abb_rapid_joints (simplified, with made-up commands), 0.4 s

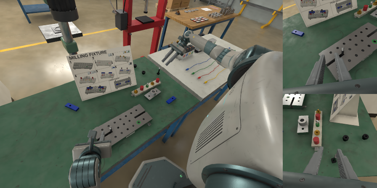R joints 3 64 8 66 -75 88 -87, 488 -636 999, 31 61 -73, 88 -47 -2, 40. L joints 5 33 -25 136 -141 73 -1, 479 112 992, 48 -54 -69, -75 -66 0, 28. Torso joints 875. Camera 220 255 1603, 29 -60 -75, -84 -54 10
T_ROB_R: MoveAbsJ [3.2,64.0,7.9,66.4,-75.0,88.0,-87.1], v10, fine, tool0;
T_ROB_R: g_MoveTo 40.0;
T_ROB_L: MoveAbsJ [4.8,33.5,-24.8,136.0,-141.3,72.8,-1.0], v10, fine, tool0;
T_ROB_L: g_MoveTo 27.9;
Set_torso [875.0];

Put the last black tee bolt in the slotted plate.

T_ROB_R: MoveAbsJ [14.6,62.2,-2.0,58.4,-81.9,88.6,-92.6], v150, fine, tool0;
